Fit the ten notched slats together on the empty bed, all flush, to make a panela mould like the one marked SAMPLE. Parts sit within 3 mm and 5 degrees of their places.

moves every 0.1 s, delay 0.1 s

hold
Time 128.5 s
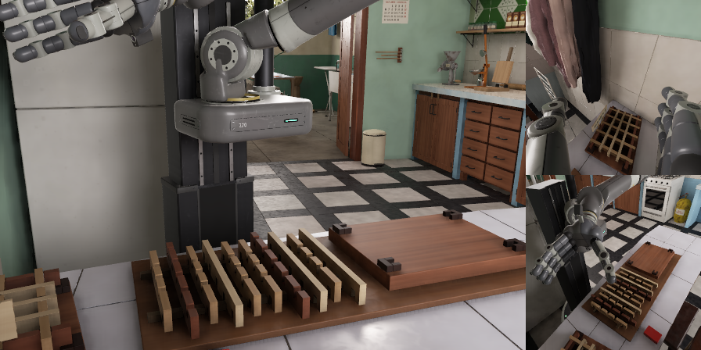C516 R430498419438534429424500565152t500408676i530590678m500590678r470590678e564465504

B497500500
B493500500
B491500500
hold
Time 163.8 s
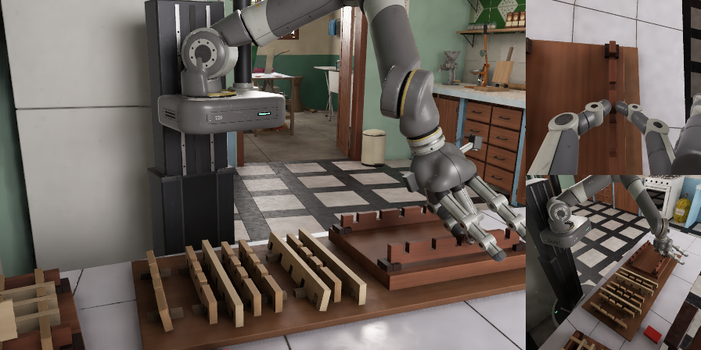C516 R592585458544590502526489404005t500484675i530626656m500513678r470626656e553467537

R499503499
hold
hold
Rt500511496m500482492
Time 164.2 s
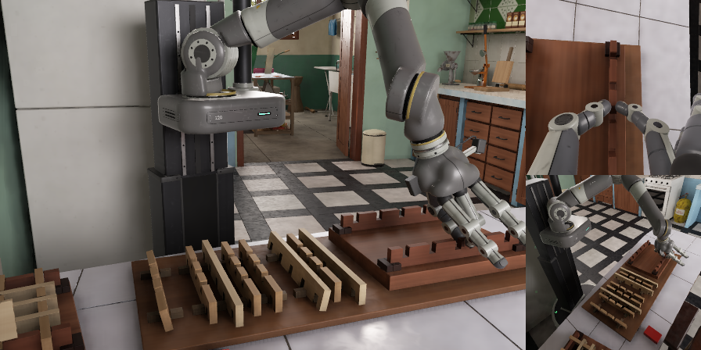C516 R592587457542591504527492404005t500484675i530626656m500513677r470626656e553468535

Rt500502499m500497499
Rt500499500m500501500
Rt500497500m500502500
Rm500502500
hold
Rt500499500
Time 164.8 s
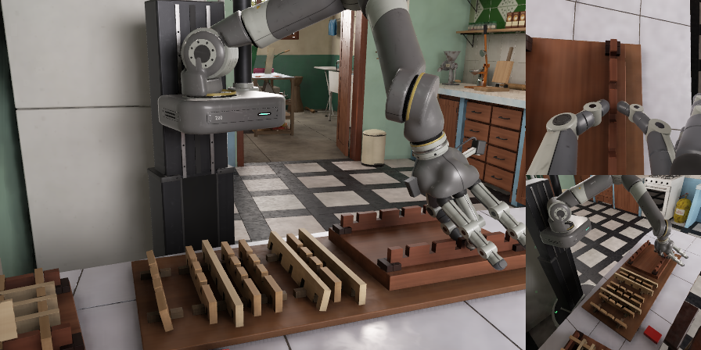C516 R592587457542591504527492404012t500481675i530626656m500516678r470626656e553468535

Rm500502500
R500494500500501500500i500499501
R498482499r500499501
R489474498500504499500t500499501m500501500
R471478495500510498500e491479507
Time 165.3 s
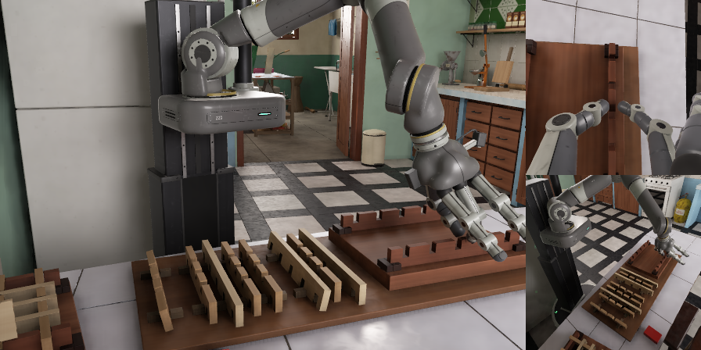C516 R591582457542591503525492404014t500480675i530625656m500518678r470625656e552466536

R456487492499515498500e491482506
R451495491499517497500e491485502
R450499491499517497500e492488498
R449500490499516498500e493491496
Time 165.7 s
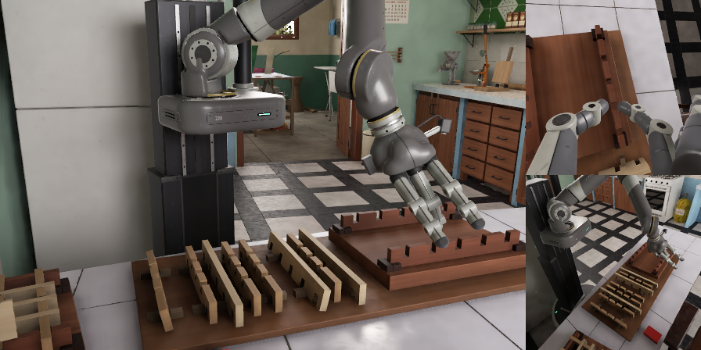C516 R571577453546589492502490401015t500479676i530625657m500518678r470625657e548457538

R449500490499516498500e494493494
R449500491498517498500
R449500490498517498500
R450501491499517498500
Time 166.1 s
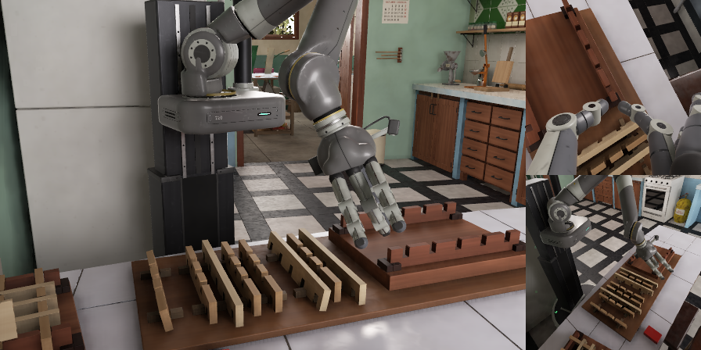C516 R549577449545587478476488404015t500479676i530625657m500518678r470625657e544454536

R450501490499517498500
R450500491499517497500e496503486
R450500491499517497500
R450501490498517498500
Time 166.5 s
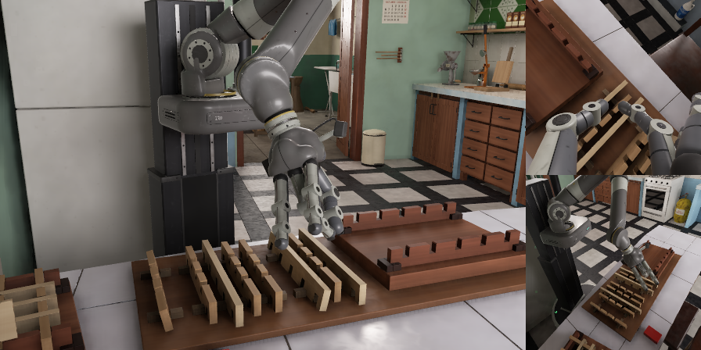C516 R526577444541584465451488414015t500479676i530625657m500518678r470625657e542453529

R450501490498517498500
R450500491499517498500
R450500491499517498500
R450500490498517498500
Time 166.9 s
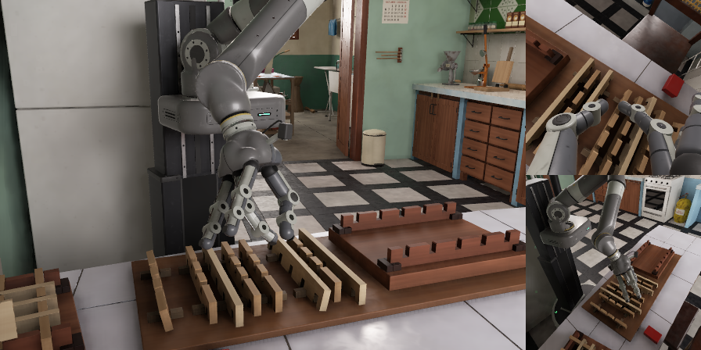C516 R503577440533582453429489430015t500479676i530625657m500518678r470625657e538455520

R450500490498517498500
R450500490498517498500
R451500490498517498500
R453501491499516498500
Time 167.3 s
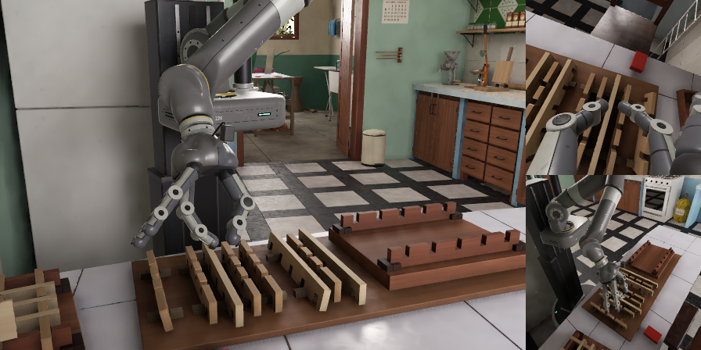C516 R480577435523579444413490451015t500479676i530625657m500518678r470625657e533458509

R457502492499515498500
R463505493499513498500
R471508494499510499500e494517482
R482512496499506500500
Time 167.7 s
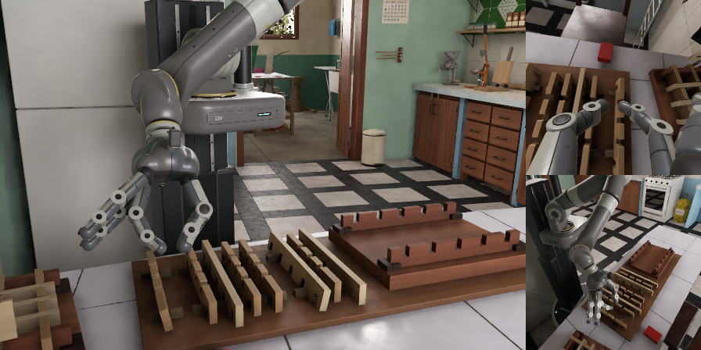C516 R462579431513578439405493471015t500479676i530625657m500518678r470625657e526462499

R491512498499503500500
R496507500
hold
hold
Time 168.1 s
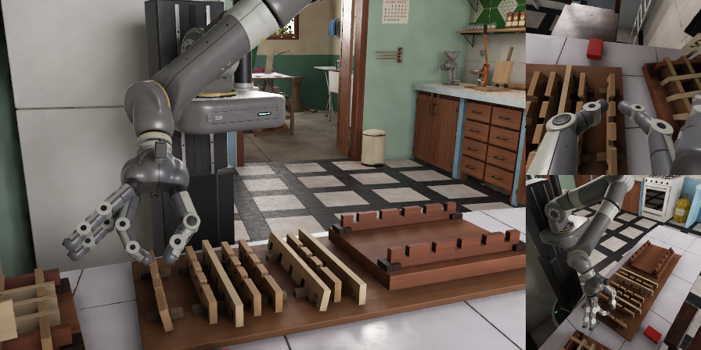C516 R458583430511577438403493475015t500479676i530625657m500518678r470625657e525468494

R498510499
R496520498
R497521498
R500516500
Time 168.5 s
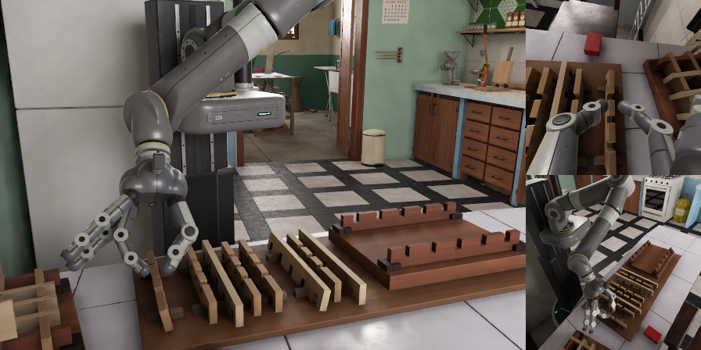C516 R457588430511577438403493475015t500479676i530625657m500518678r470625657e525472491

R502510502
R502507501
R503506501
R503505501
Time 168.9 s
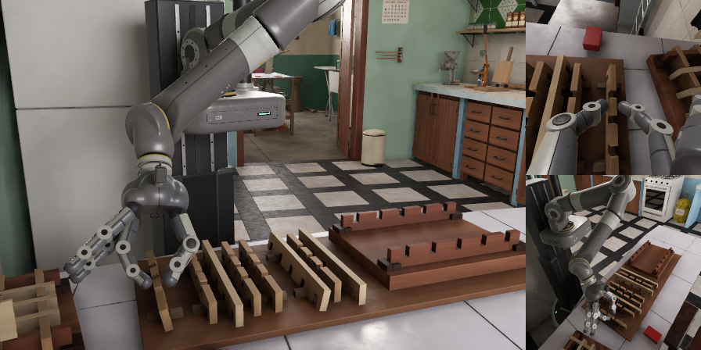C516 R458593430511577438403493475015t500479676i530625657m500518678r470625657e525477489

hold
hold
hold
Rt500506500m500495500
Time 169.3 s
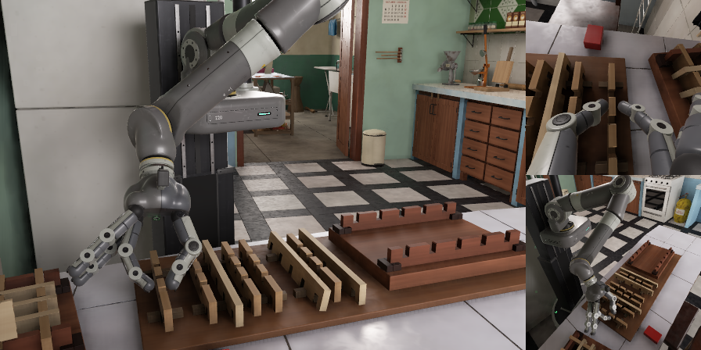C516 R458594430511577438403493475015t500479676i530625657m500518678r470625657e526478490

hold
Rt500506500m500495500
Rt500502499m500498499
Rt500511495i500496503m500482492r500498502
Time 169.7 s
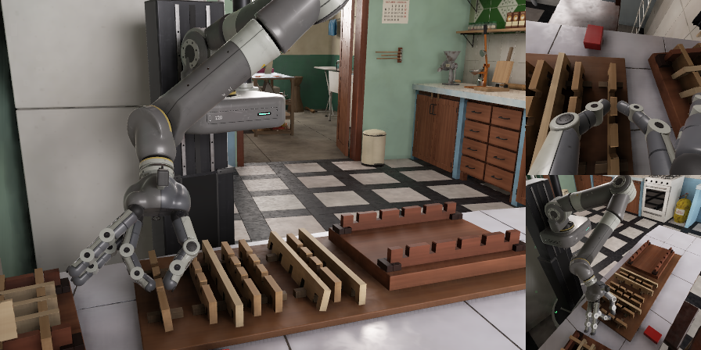C516 R458594430511577438403493475009t500483677i530625657m500516679r470625657e526478490

Rt500522489i500493506m500466481r500494505
Rt500530483i500493506m500456472r500491508
Rt500529484i500492506m500458473r500492507
Ri500492506m500458473r500492506
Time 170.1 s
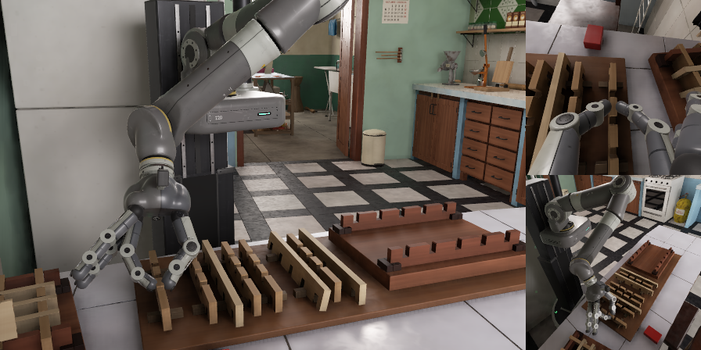C516 R458594430511577438403493475005t500485675i530619662m500513677r470618662e526478490

Ri500492506r500492506
R500496500i500492505r500494504
R500489500i500492505r500498501
R500478501i500492505
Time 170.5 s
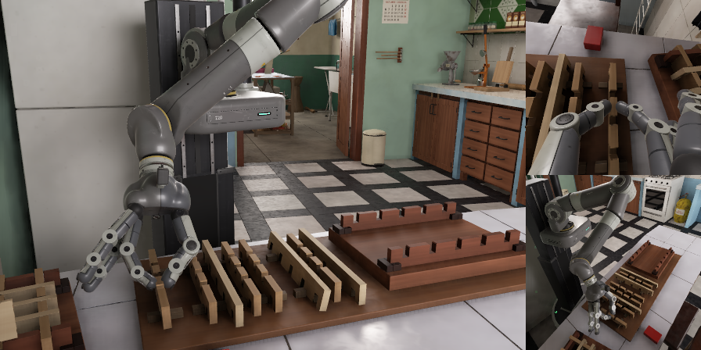C516 R458592430511577438403493475005t500485675i530609669m500513677r470607671e526477490

R500467501i500492505r500502499
R509464503500500501500i500493504
R524467508
R538476513500500501500
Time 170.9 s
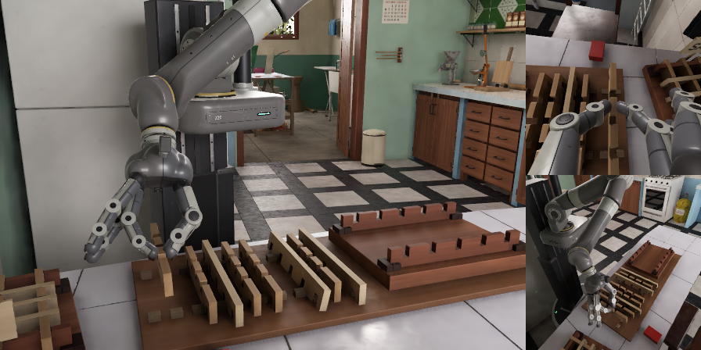C516 R461578431510577437403493475005t500485675i530600674m500513677r470606672e527465497

R546488515
R549496515500500501500i500498501
R550499514500500501500
R551500513500500501500
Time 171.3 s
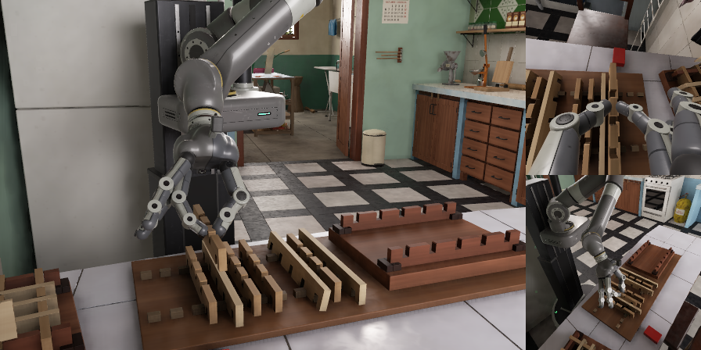C516 R482573438509578437404491475005t500485675i530598675m500513677r470607671e539457518

R551500513500500501500
R551500515500500501500
R550500519500500501500
R549500521
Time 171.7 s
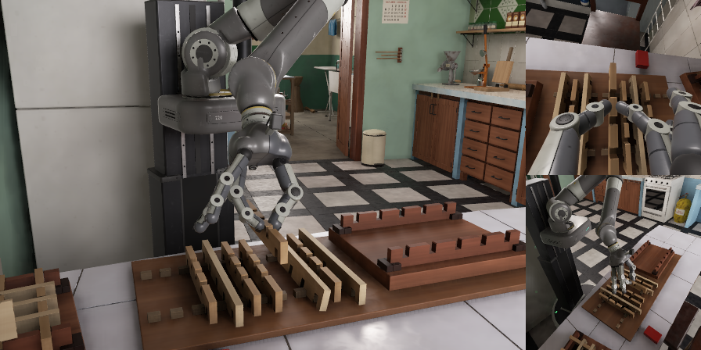C516 R504573444508578437404490476005t500485675i530597676m500513677r470607671e547455541

R547500521500500501500e500493546
R547500520e496491540
R548500519499500501500e494491534
R549500518e492491527
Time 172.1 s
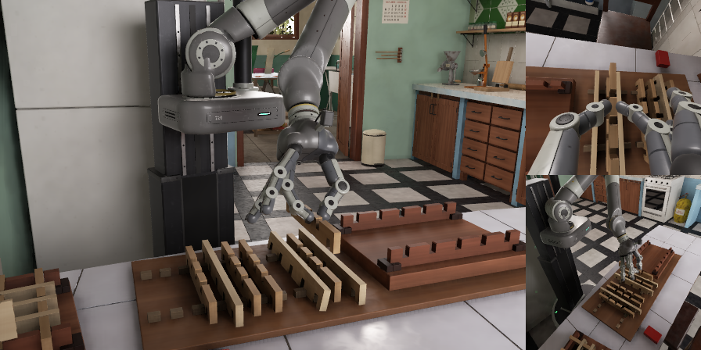C516 R526573454506578437404488476005t500485675i530597676m500513677r470607671e548452562

R550500517500499501500e491491521
R549500517e492493516
R549500517500500501500e493493511
R549500517
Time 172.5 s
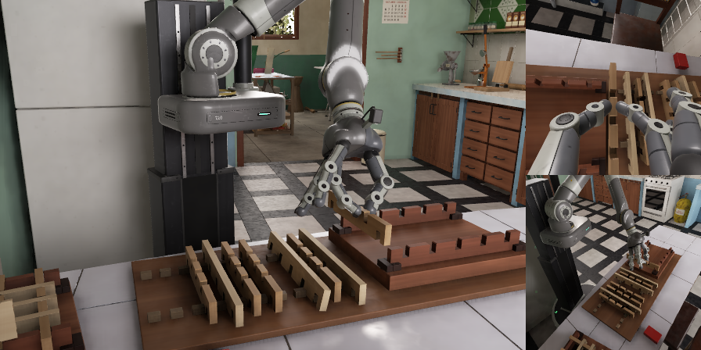C516 R548573462505577437404487476005t500485675i530597676m500513677r470607671e544449573

R549500516501500501500
R549500516e494491490
R549500516500500501500e496494488
R549500517e498496485
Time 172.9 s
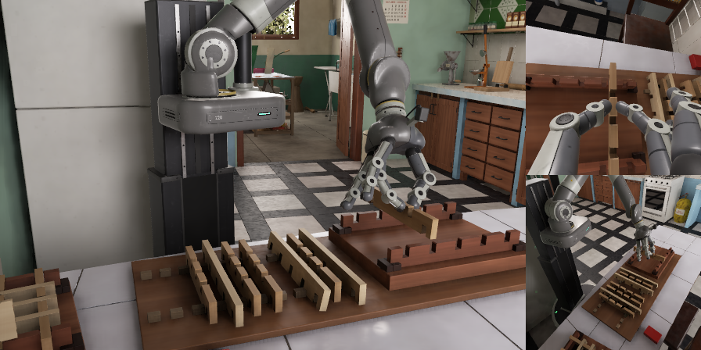C516 R570574469504578437404485476005t500485675i530597676m500513677r470607671e542445572

R549500517500499501500e501500484
R548500517e504503483
R546500516e505505481
R542500514e507508484
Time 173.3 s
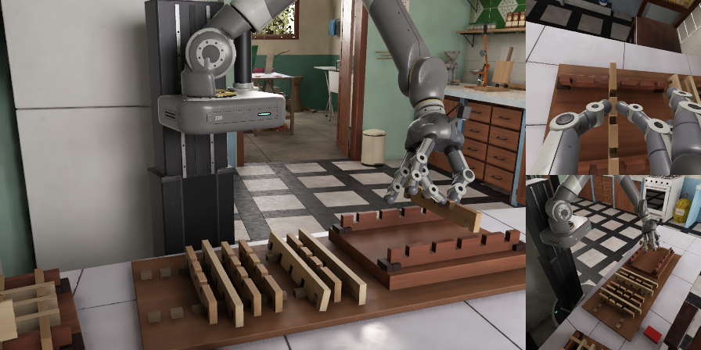C516 R592574477502577437404483476005t500485675i530597676m500513677r470607671e542445565

R536501512500500500500e508511488
R529503511e508511489
R522506508e508510491
R513505504
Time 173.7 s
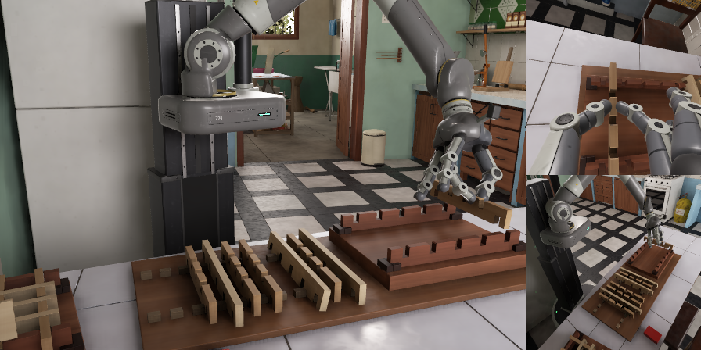C516 R607575482502577436404483476005t500485675i530597676m500513677r470607671e545449559

hold
hold
R499500500
R500500500
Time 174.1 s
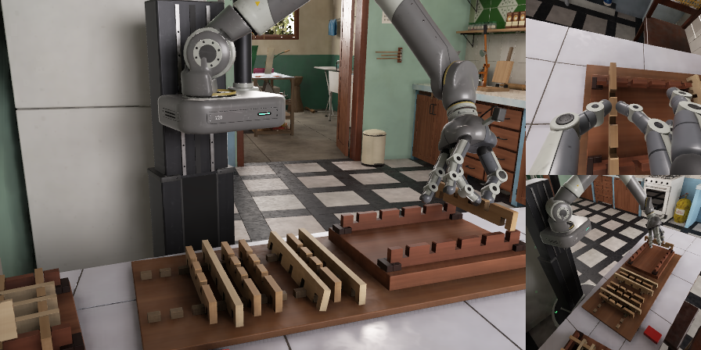C516 R609576483502577437404483476005t500485675i530597676m500513677r470607671e547451558

R500501500500500501500
R500503501500499502500
R501505500500499503500
R501505500
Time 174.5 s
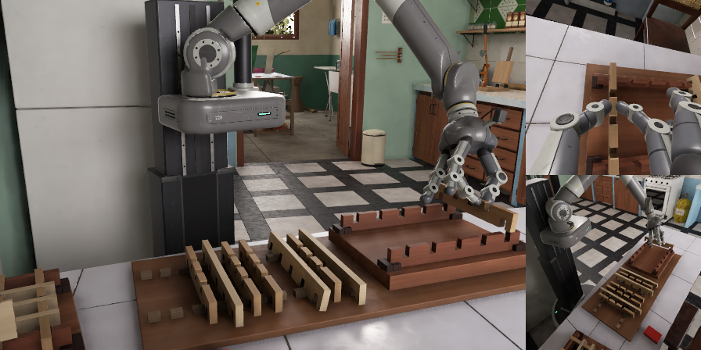C516 R609577483501577437405481475005t500485675i530597676m500513677r470607671e547452558

R500505500
R500503501
R501501501
R502501501
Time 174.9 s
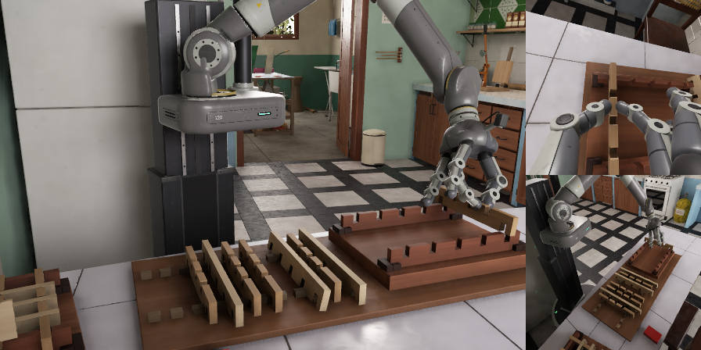C516 R610579483500577436405480475005t500485675i530597676m500513677r470607671e549453558

R503501500
R501501500500500499500
R498503500501500497500
R496504500502500496500
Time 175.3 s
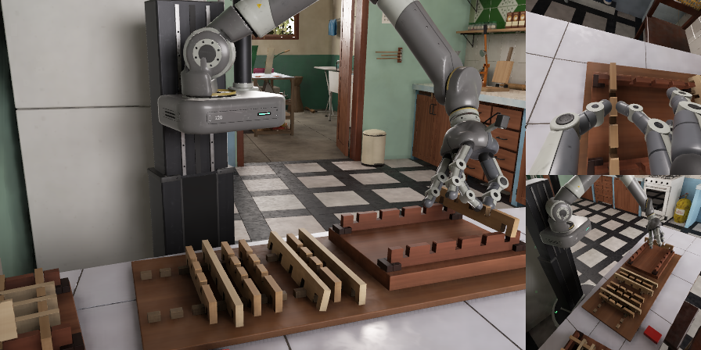C516 R610579483501577437405481475005t500485675i530597676m500513677r470607671e549454558

R496504499501500495500
R497503499501500495500
R499504499501500496500
R500504500501500497500
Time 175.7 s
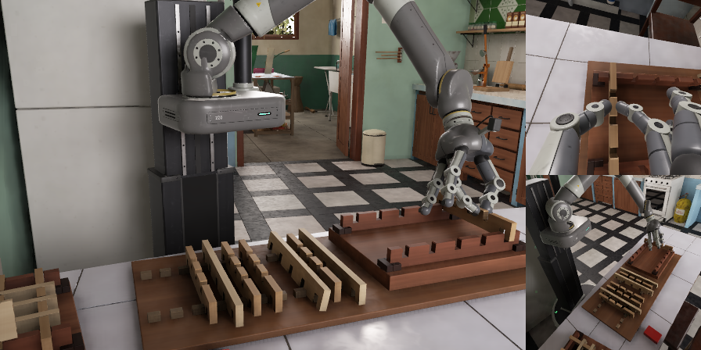C516 R609581483506578438404488475005t500485675i530597676m500513677r470607671e548453559

R500504500
R500503499
R500501498
R501501497
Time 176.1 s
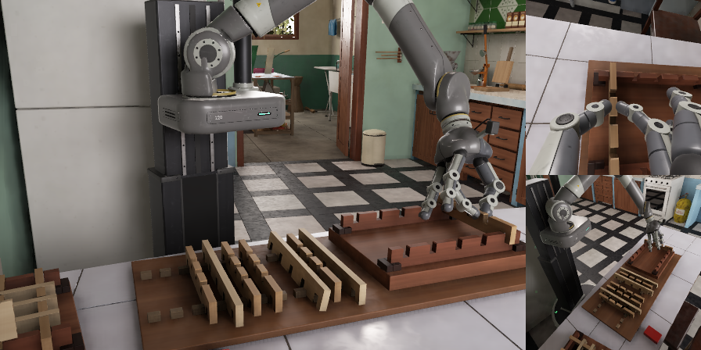C516 R609583483508579439404490475005t500485675i530597676m500513677r470607671e549453559

R501502496
R500502498
R499503501
R499504502
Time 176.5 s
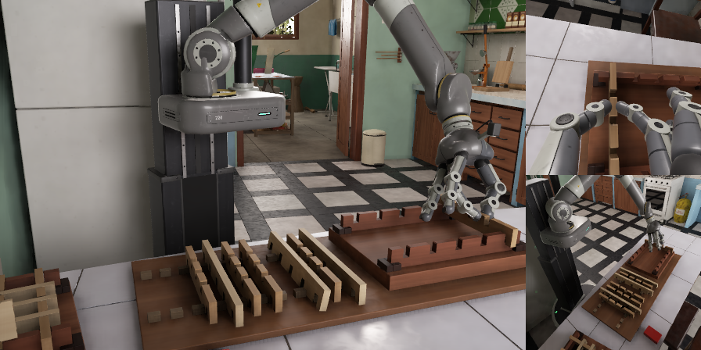C516 R610583482508579439404490475005t500485675i530597676m500513677r470607671e549454558

R499505502
R500505501
R500504499
R500504499
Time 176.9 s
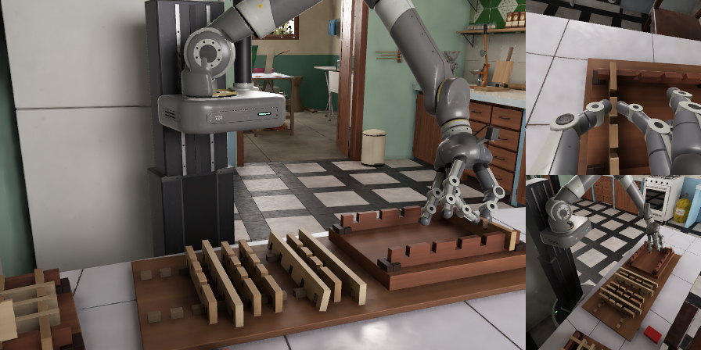C516 R609586483508579439404490475005t500485675i530597676m500513677r470607671e550456559

R500505500
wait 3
Rt500519491m500470484
R500502500t500504498m500492497r500501500
Rt500499500m500501500
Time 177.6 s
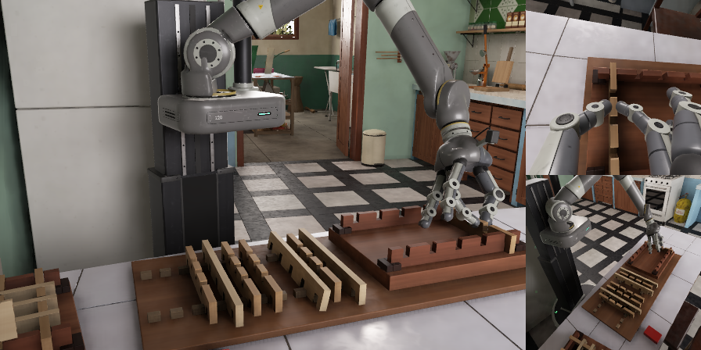C516 R609587482508578439404490475005t500485675i530597676m500514677r470607671e551457559

Rt500497500m500502500
Rt500497500m500502500
Rr500499501
R499495500r500500501
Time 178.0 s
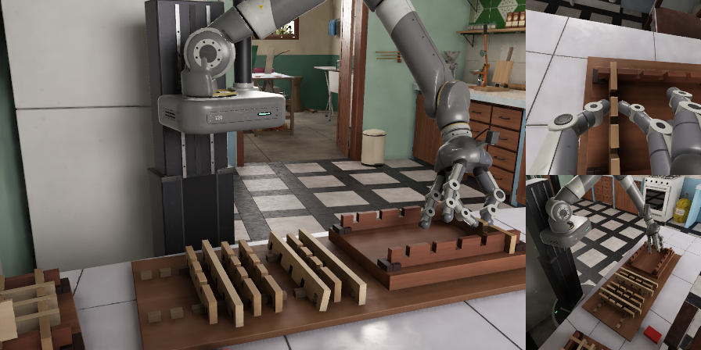C516 R610588482508579439404490475011t500483675i530597676m500517678r470607671e551457559

R498483499r500499501
R492475497
R476476491t500499500i500512493r500508494e484477503
R461484486t500498500i500520488m500501500r500507495
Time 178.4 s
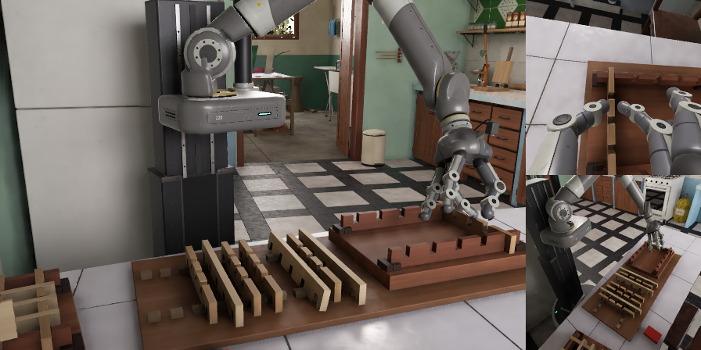C516 R608581482508579439404490475012t500482675i530597676m500517678r470607671e548452558

R455493485i500520487r500513490
R453498484i500514490r500510492
R452500484500500500500t500499501i500506495
R452500484i500505496
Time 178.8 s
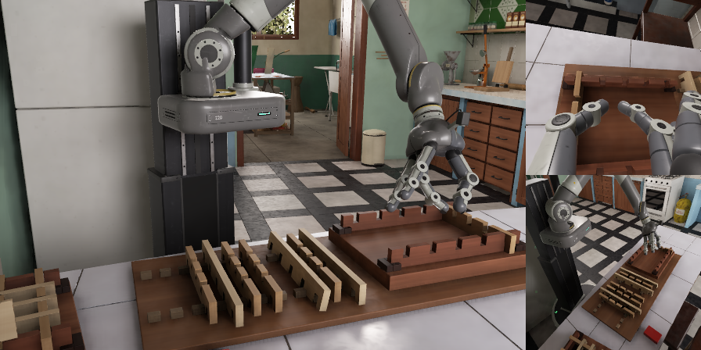C516 R589577475508579439404490475015t500480675i530617664m500518678r470614666e542444561

R452501483i500505496r500505496
R452501483499500500500i500505496
R452500484i500504496e521538545
R454498485r500505496e518536529
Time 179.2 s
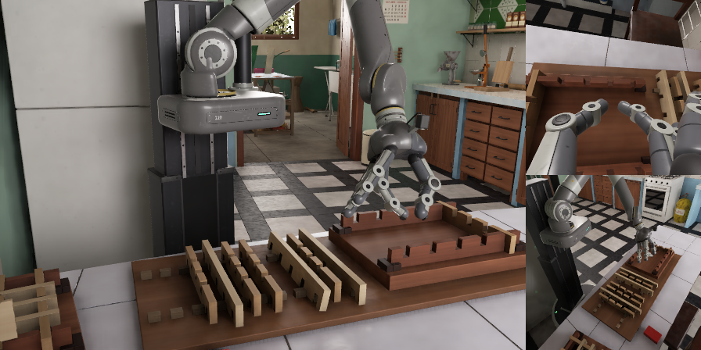C516 R567578467509579439404491474016t500479676i530622660m500518678r470616665e545450574

R452499482500501499500i500502498r500505496
R452500482r500505496
R453500484499500500500r500505495
R453500484r500504496
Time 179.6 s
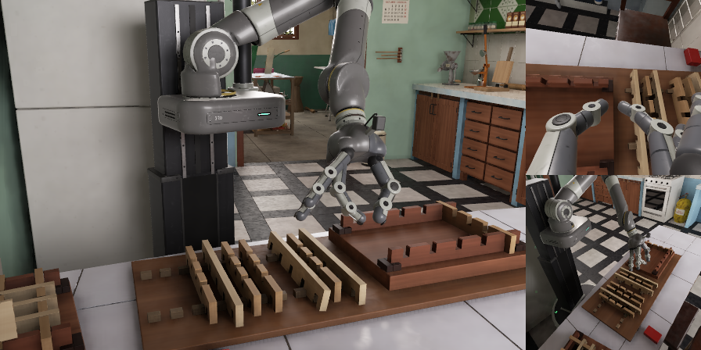C516 R546577460510579439404492475016t500479676i530625657m500518678r470621661e553464581

R452500483r500504496
R451501483
R452500483
R453500483500500499500
